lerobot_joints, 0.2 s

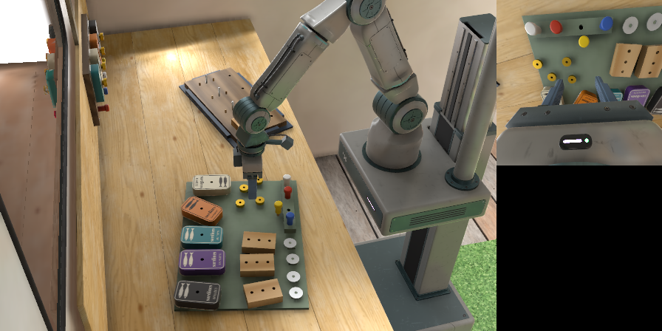R joints -7 20 4 117 -3 43 25, 497 80 109, 0 -1 -100, 20 98 -1, 61. Torso joints 489. Base. Camera 767 1180 1174, -17 -73 -66, -97 24 -1
{"j1.pos": -7.2, "j2.pos": 20.0, "j3.pos": 4.3, "j4.pos": 116.7, "j5.pos": -3.1, "j6.pos": 43.0, "j7.pos": 24.9, "grip.pos": 56, "t1.pos": 488.7, "forward.pos": 0.0, "left.pos": 0.0, "turn_left.pos": 0.0}

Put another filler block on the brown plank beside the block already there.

{"j1.pos": -13.9, "j2.pos": 22.8, "j3.pos": 4.2, "j4.pos": 112.1, "j5.pos": -3.0, "j6.pos": 44.5, "j7.pos": 35.5, "grip.pos": 56, "t1.pos": 488.7, "forward.pos": -0.1, "left.pos": 0.0, "turn_left.pos": 0.0}
